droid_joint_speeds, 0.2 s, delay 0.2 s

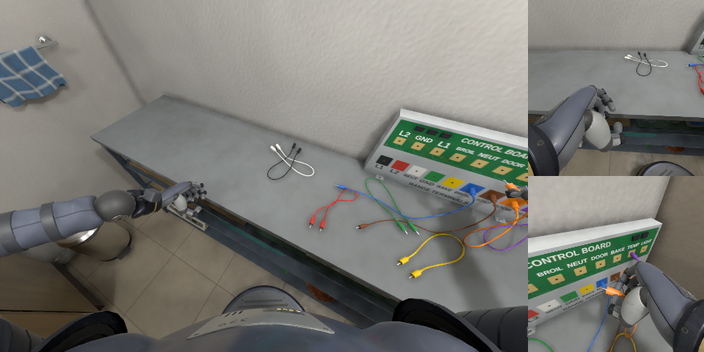R joints 88 119 -95 110 53 -47 96, 364 -670 196, 51 10 -85, 21 -98 1, 2, tips 18 35 106, 18 57 108, 7 46 62, -10 43 56, -22 42 51. L joints 71 79 -102 128 52 -21 68, 411 182 90, -10 -56 -82, -98 18 0, 13, tips 17 -27 107, 17 -67 107, 7 -44 74, -10 -40 66, -22 -39 60. Torso joints 750. Base. Head -2 52. Camera 125 -3 595, 62 -2 -79, -3 -100 0

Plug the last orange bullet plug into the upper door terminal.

[0.02, -0.29, -0.06, -0.02, -0.34, -0.65, 0.85, 1.00, 0.000, 0.000, 0.000, 0.000, 0.000, 0.000, 0.000, 0.000, 0.000, 0.000, 0.000, 0.000, 0.000, 0.000, 0.000, 0.00, 0.00, 0.00, 0.00, 0.00, 0.00, 0.00, 0.86, 0.000, 0.000, 0.000, 0.000, 0.000, 0.000, 0.000, 0.000, 0.000, 0.000, 0.000, 0.000, 0.000, 0.000, 0.000, 0.000, 0.000, 0.000, 0.00, 0.00, 0.00]
